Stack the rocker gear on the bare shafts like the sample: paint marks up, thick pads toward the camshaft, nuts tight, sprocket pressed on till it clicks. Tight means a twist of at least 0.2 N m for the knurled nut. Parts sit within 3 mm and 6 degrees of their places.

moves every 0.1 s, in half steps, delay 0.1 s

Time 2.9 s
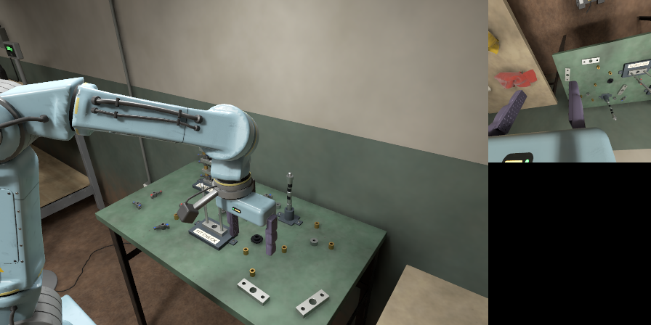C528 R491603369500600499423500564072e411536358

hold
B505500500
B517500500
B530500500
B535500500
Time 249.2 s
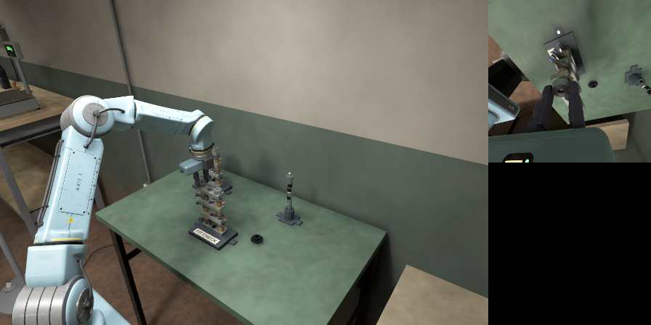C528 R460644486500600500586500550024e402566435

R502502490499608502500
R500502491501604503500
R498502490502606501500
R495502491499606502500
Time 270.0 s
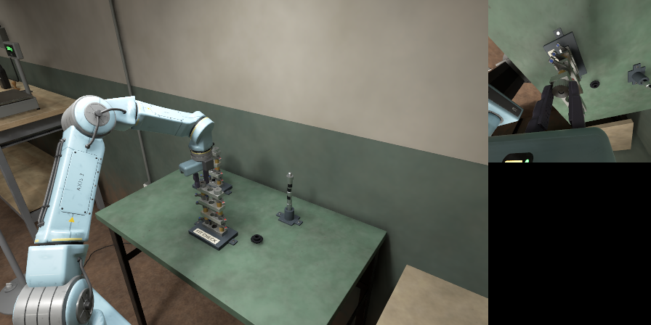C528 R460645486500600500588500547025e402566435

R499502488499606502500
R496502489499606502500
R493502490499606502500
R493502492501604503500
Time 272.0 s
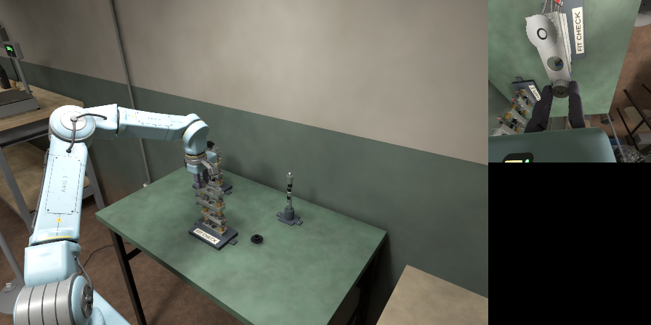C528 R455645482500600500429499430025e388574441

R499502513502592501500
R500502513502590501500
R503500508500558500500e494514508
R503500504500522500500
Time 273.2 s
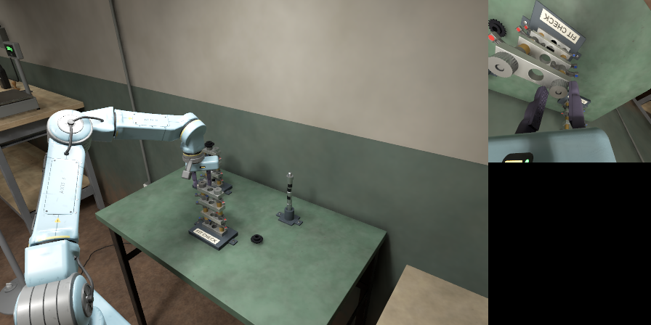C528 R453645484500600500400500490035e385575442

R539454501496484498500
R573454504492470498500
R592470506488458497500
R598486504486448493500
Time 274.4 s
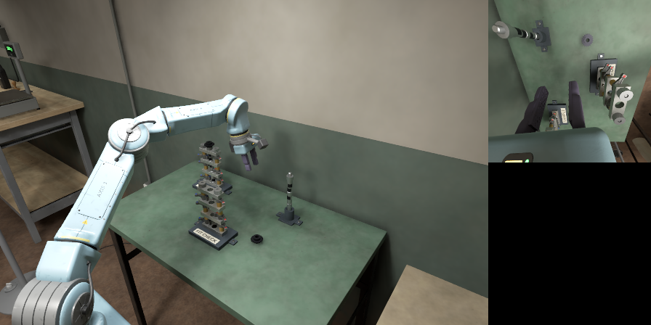C528 R502633486525596488456500410035e423587447

R593498508497444483500
R597500510499448484500
R592506510501456485500
R582516510501466487500
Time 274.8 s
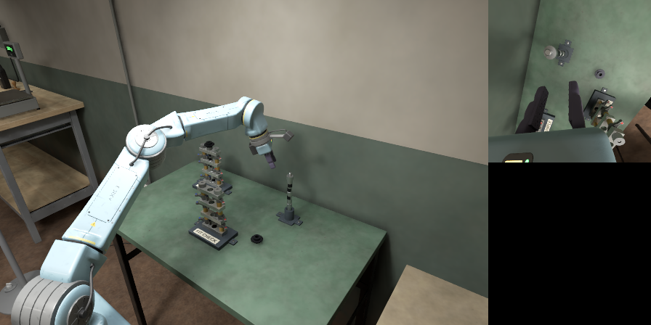C528 R523633488539592498495499400035e436592445

R552524507501480494500
R527526504
R508518502
R502508501
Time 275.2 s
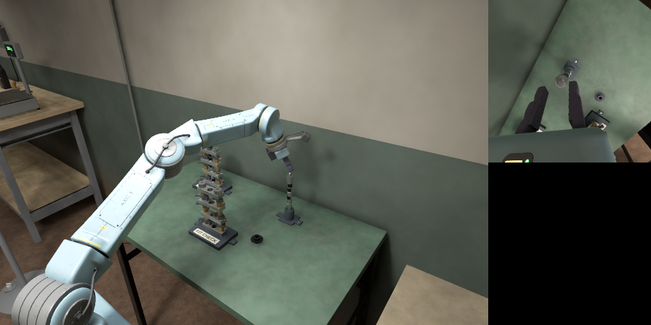C528 R533638489542591503508499400035e442597444

hold
hold
R502508510502500501488
R503516517
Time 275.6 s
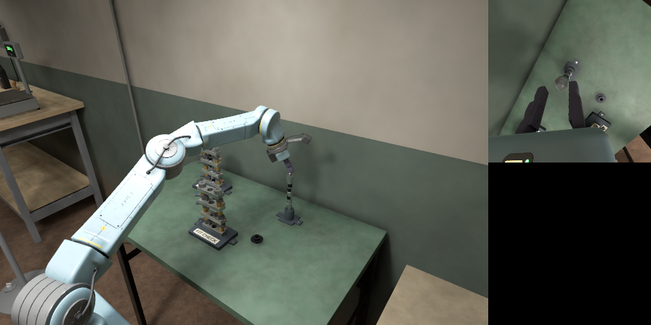C528 R533639489542591504508500400033e443597444

R502522514
R499522506
R499518502
R500514500
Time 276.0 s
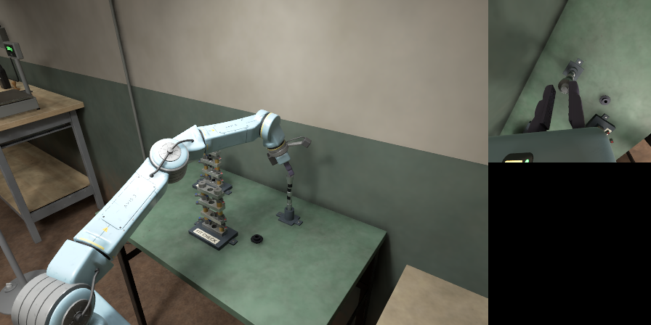C528 R533644491542591504508500400023e444600445

hold
hold
hold
R499500502500502500477
R500500504
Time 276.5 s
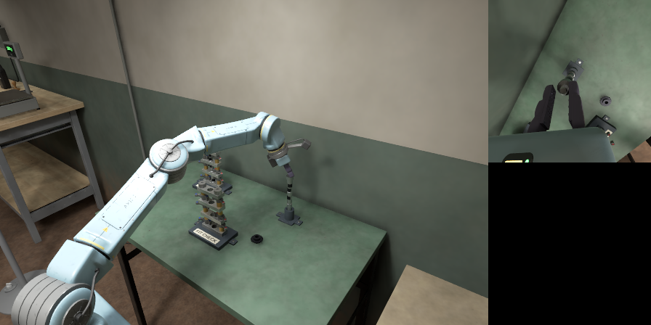C528 R533645491542591504508500400022e443601445

hold
R500498500
R500478500
R499452502
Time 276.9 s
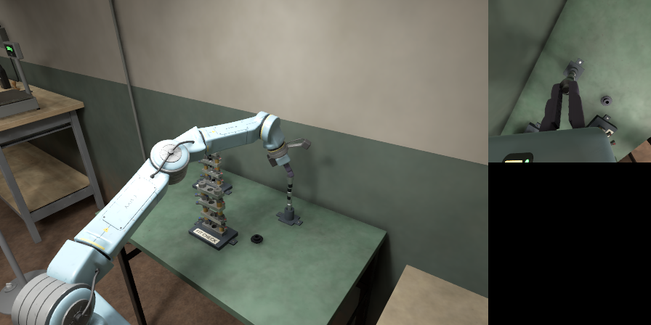C528 R533644492542591503507500400011e444601445

R498418499
R496400494
R491410472
R483436448501500498500
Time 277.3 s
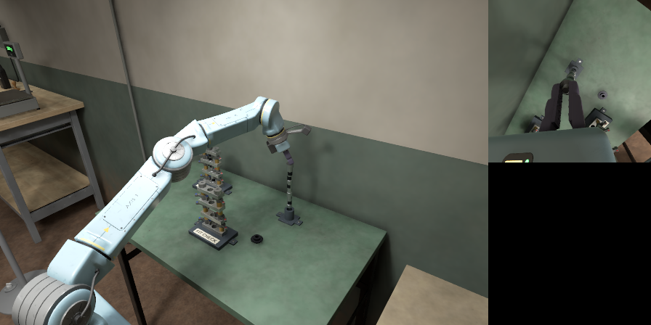C528 R533627491542591503507500400011e447593440

R474452437
R470462428
R467468420
R458468414
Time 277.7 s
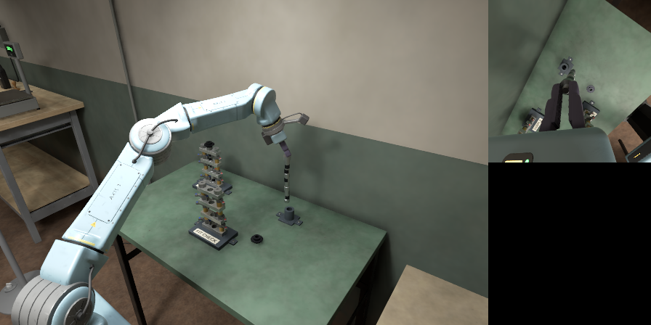C528 R527618476542591504507501400011e430578438

R452466405
R439464403
R429462411
R418458426
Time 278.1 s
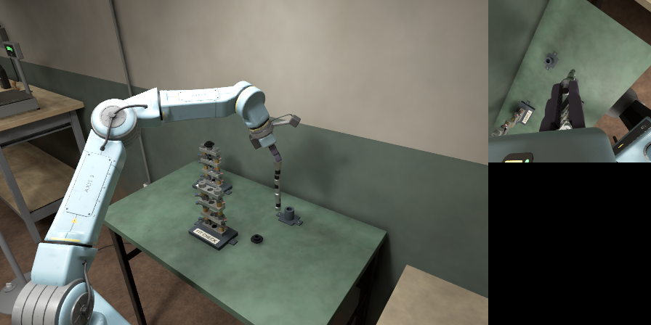C528 R515610456542591504507501400011e413563430

R406452441
R399450461
R394450477
R392452494498500499500e402480463
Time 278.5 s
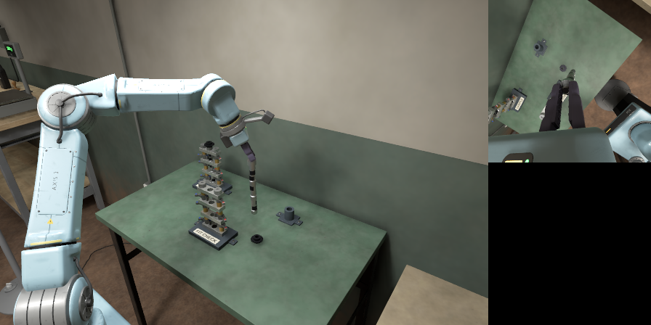C528 R495601445542591504508501400011e392552419

R391452511e407492472
R403458543500500500500
R419466575
R437480601
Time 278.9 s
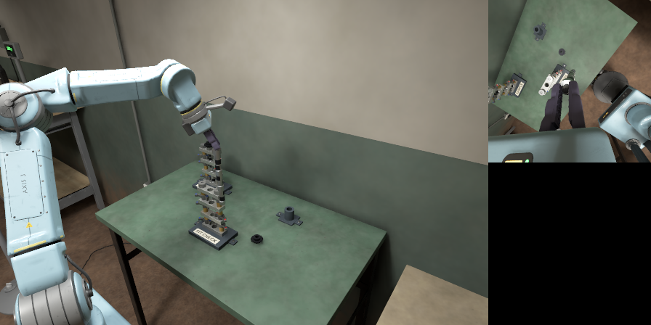C528 R473591450542591504508501400011e376553416

R452490612
R466500606
R475512592
R484518568
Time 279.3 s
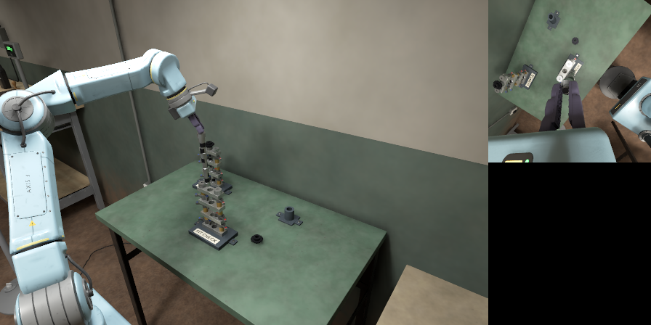C528 R464590472542591503508500400011e376560425

R492522540
R496518518
R498508508
hold
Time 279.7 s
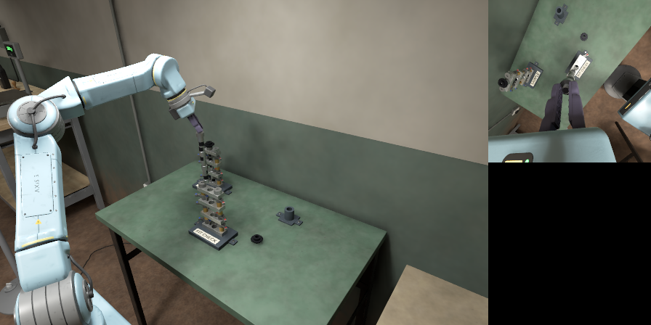C528 R462595480542590503508500400011e377563429

R500498500
hold
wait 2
R501498498
R504498495
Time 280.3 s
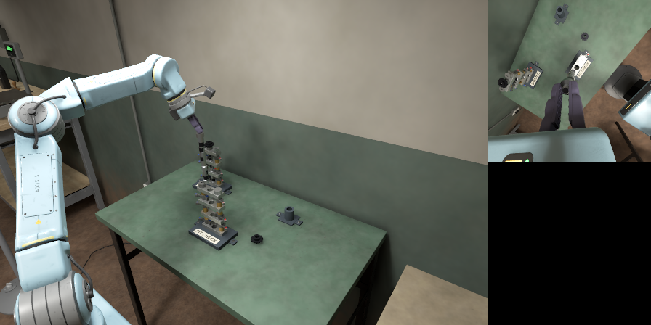C528 R462595480542590504508500400011e377563429

R506498492
R506498492
R506498492
R508498493497500501500
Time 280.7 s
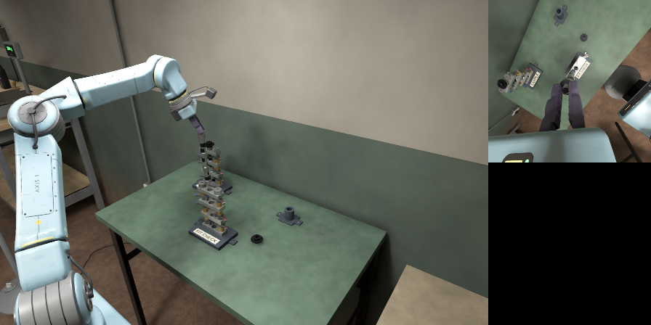C528 R464595479542590504508500400011e377562429

R508500493
R507504494
R504506495
R503508499
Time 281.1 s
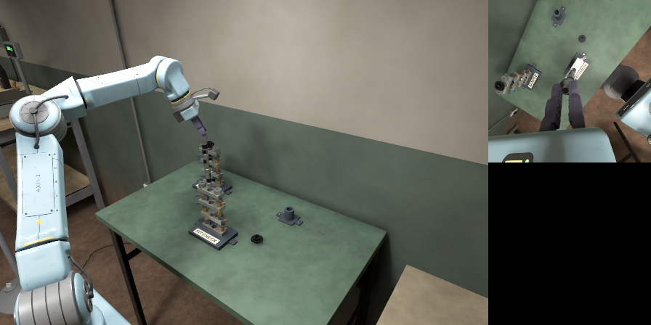C528 R465596477542591503508499400011e378562429

R500508500
R500508500
R498508499
R498508499
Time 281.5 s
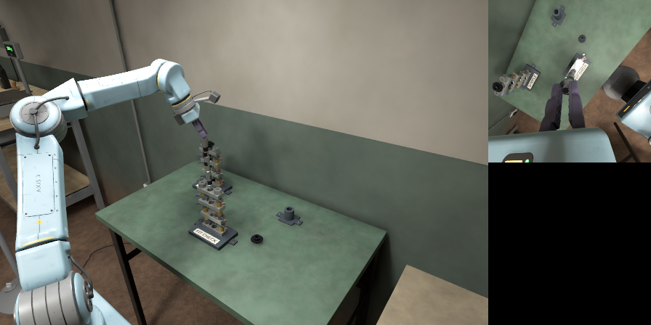C528 R465599477542591503508499400011e377563429

R500508500
R500508500
R500508500
R498508499
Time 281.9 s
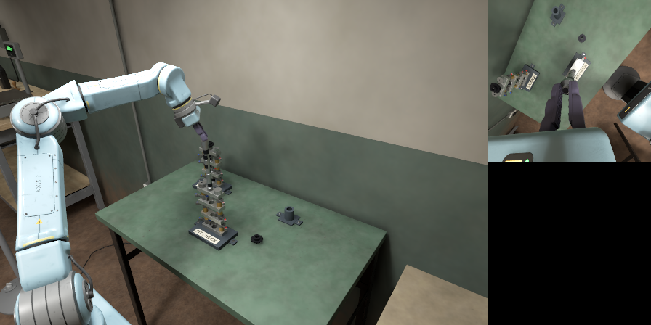C528 R465601477542591502508499400011e377564430

R498508499
R500508500
R500506500
hold
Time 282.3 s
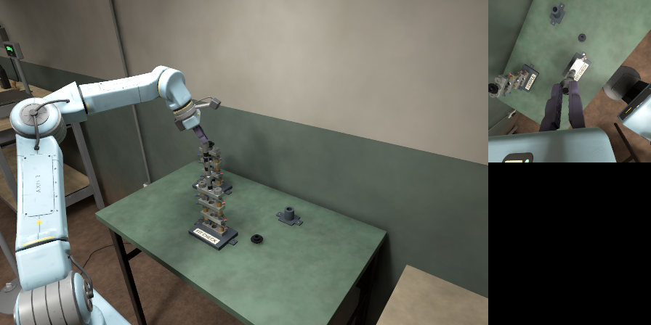C528 R465603477542591502508499400011e376564431

hold
hold
R499506502
R499518502
R499534502
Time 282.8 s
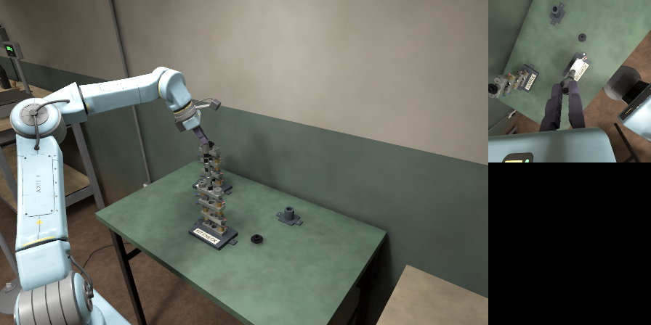C528 R465604477542591502508499400011e376565431

R498546499
R498550499
R498550499
R500550500
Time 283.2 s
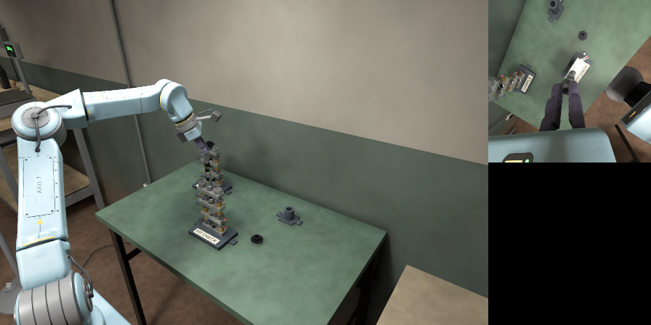C528 R465615477542591502508499400011e374569434

R500552500
R500552500
R500552500500502500500
R498552499
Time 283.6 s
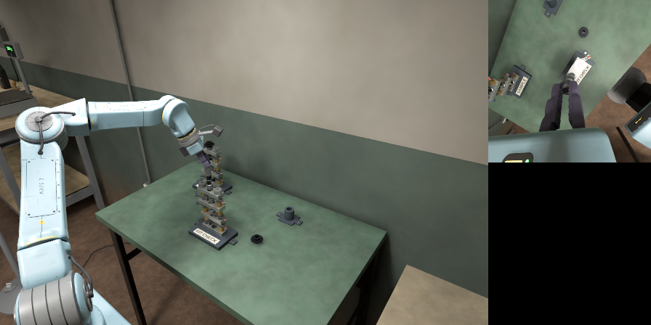C528 R465627477542591502508499400011e372573437

R498550499500500500500
R499546502
R500542500
R498532499
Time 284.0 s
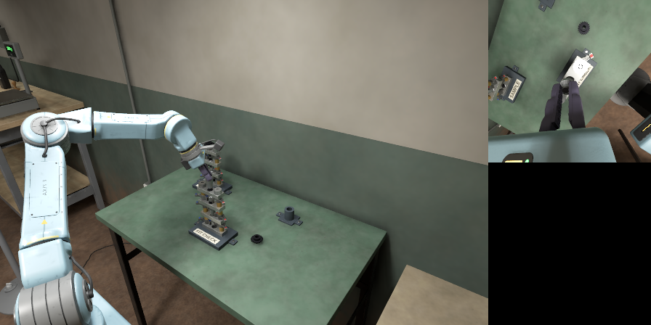C528 R465638477542591502507499400011e372578440

R498522499
R499512502
R499506502
hold
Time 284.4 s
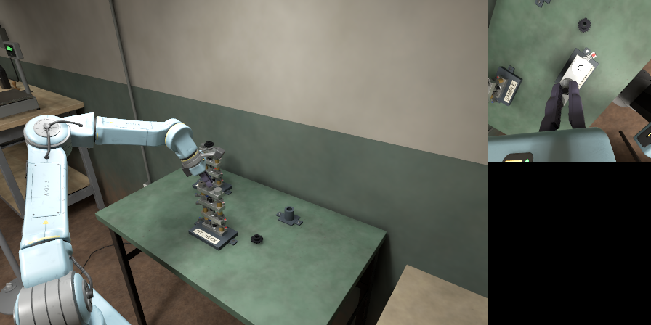C528 R465641477542591502507499400011e372579441

hold
R499508497500500500531
R500508496
hold
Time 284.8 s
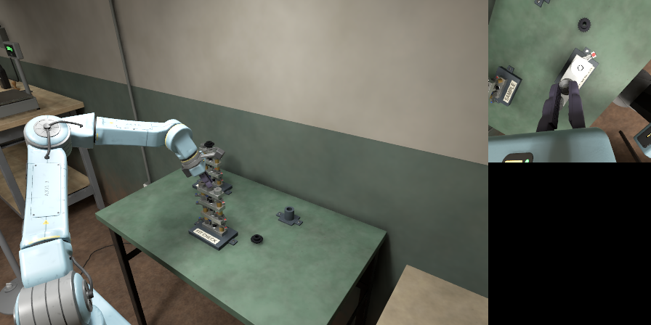C528 R465642477543590502507499400025e371579441

R499500497
R493486497
R489468495
R502456486500496500500
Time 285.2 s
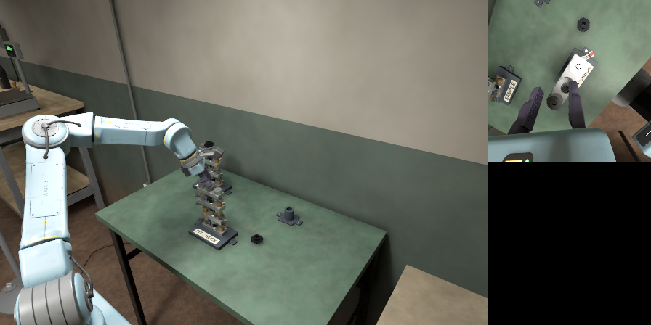C528 R464639476542591502507499400042e370577439

R528458473500494500500
R569474466499490502500
R601492463500486500500
R614504463500484500500
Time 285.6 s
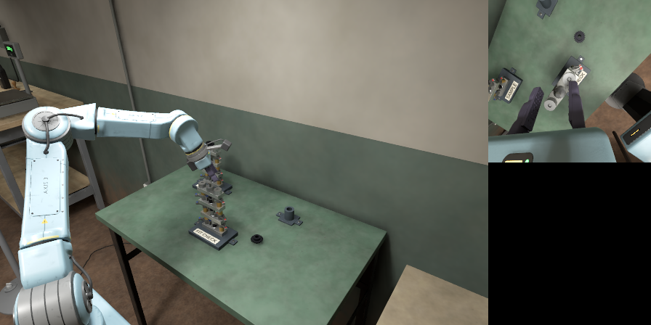C528 R477633469542591505515499401042e381571438

R610514463500484500500
R597542468503482499500
R579574473501480498500
R552600483500482500500
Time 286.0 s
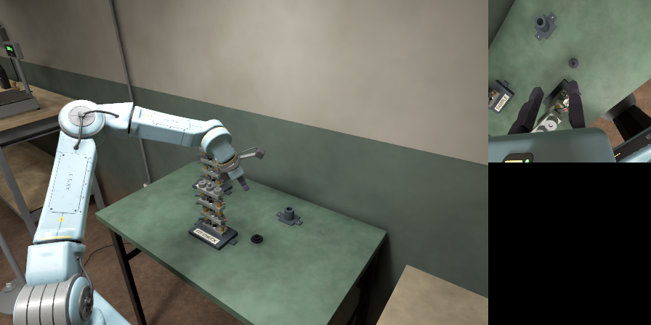C528 R498642462540591511528499404042e402570439

R531614490500482500500
R517620497501484498500
R508618497501486498500e551538519
R503608499502490501500e544540519
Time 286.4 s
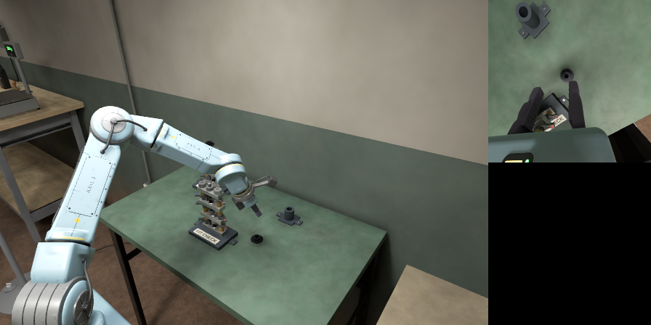C528 R503667461539591516540499408042e415577443

R500588500502492501500e538534513
R498562499500496500500e526526510
R498542499
R500522500
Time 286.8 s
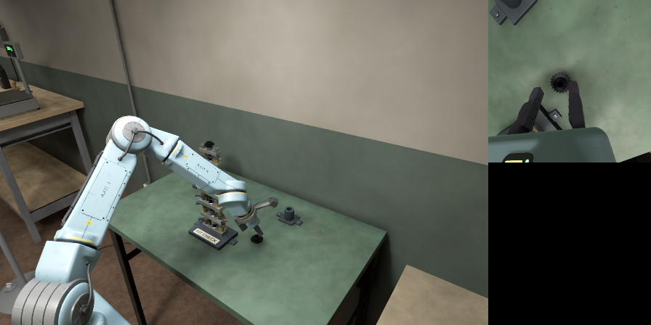C528 R503682461538591518543500410042e421584445

R500510500
hold
hold
hold
R497510507500500500494
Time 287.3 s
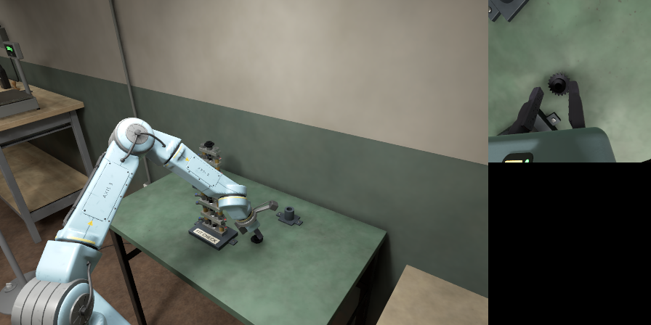C528 R503683461538591518543500410042e422584445

R495520511
R496524509
R499518502
R500510500
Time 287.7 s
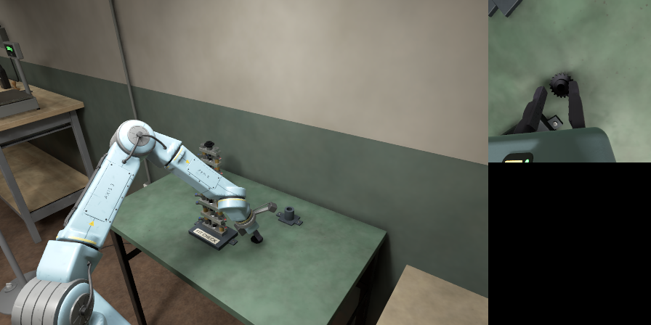C528 R503687462538591518543500410036e422587447

hold
hold
hold
R500500500500500500464
hold
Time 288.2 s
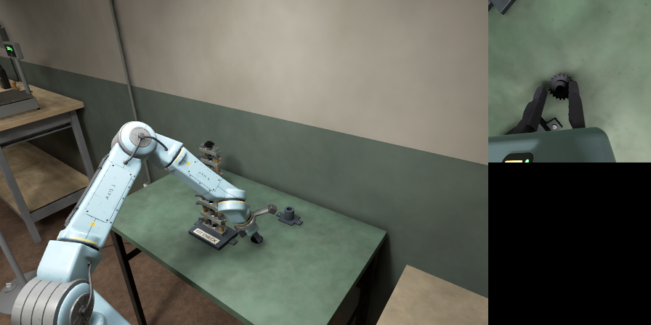C528 R503688462538591518543500410036e422587447

hold
hold
hold
hold
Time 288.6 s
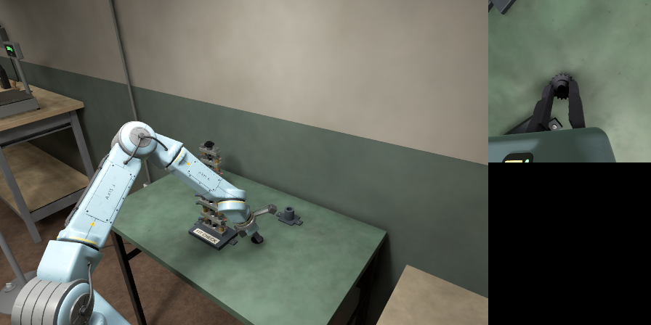C528 R503688462538591518543500410024e422587447

R500488500
R500468500
R500442500
R498418499
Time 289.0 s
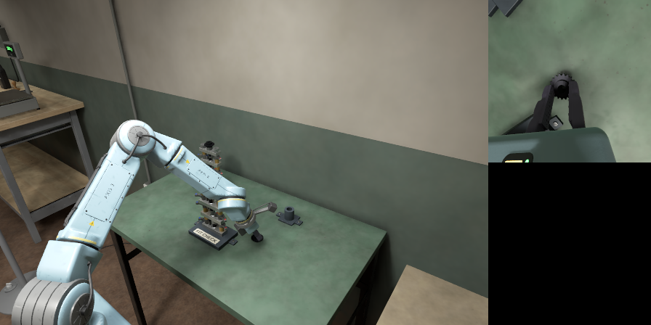C528 R503683462538591518543500410024e420583445

R498400499502502501500
R496390500
R495388502500502500500
R489386504498504499500e452464480
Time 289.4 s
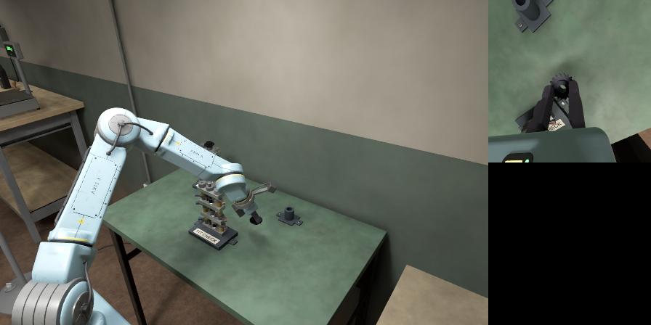C528 R502662462538591518542501409024e412572439

R484388506500504500500e450468479
R475390510500504500500
R460400514500504500500
R437418526500504500500
